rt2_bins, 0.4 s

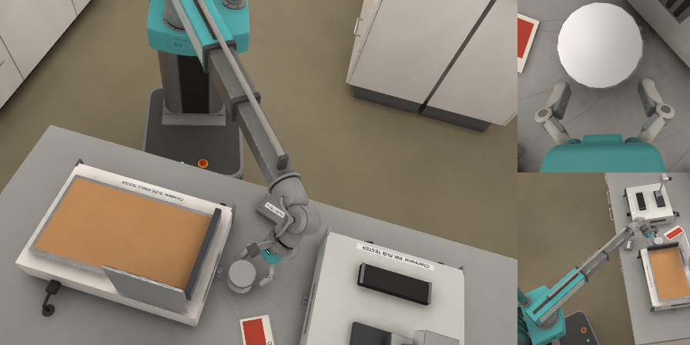R 942 192 29, 33 -55 -77, -86 -51 0, 70. Camera 1264 95 1010, -52 11 -85, 5 99 10

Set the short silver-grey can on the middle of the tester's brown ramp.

0 142 105 128 128 128 128 1
